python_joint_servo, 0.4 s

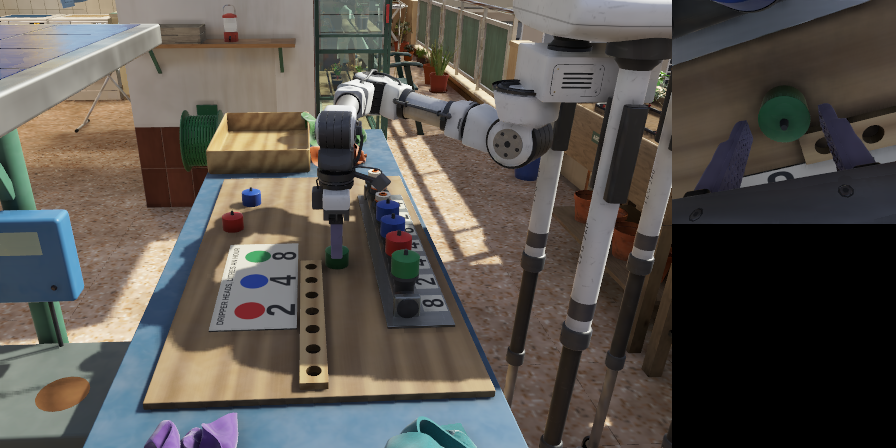R joints 39 97 -84 123 -81 91 -97, 606 158 56, -1 0 -100, -2 100 0, 60. Torso joints 581. Base. Camera 576 1125 548, 3 -91 -42, -100 -3 0
arm.servo_j([0.680, 1.691, -1.472, 2.152, -1.410, 1.587, -1.688])
arm.gripper.move(0.060)
torso.move(0.581)
base.move(0.000, 0.000, 0.000)

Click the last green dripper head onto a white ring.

arm.servo_j([0.679, 1.661, -1.529, 2.161, -1.467, 1.555, -1.683])
